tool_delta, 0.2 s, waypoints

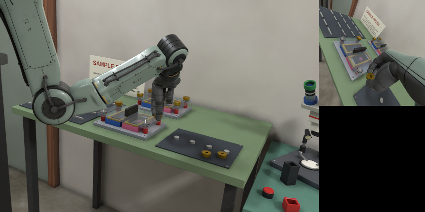R 24 337 958, 1 100 1, -3 -1 100, 21, tips 19 35 149, 31 73 150, 9 76 150, -13 51 68. Camera 431, 3 31 95, 100 -8 0

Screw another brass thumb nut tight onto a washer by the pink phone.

R538522507499501479485t503513497i498492497m500496498r500499501
